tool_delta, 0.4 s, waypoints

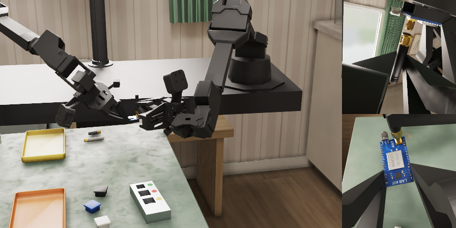R -126 478 1205, 57 77 29, 47 -2 -88, 24. L -84 440 1210, -74 -4 68, -68 0 -74, 7. Camera 1331, 0 36 93, 100 1 0

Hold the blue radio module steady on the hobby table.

R500500500500500500496 L504499501500500500496
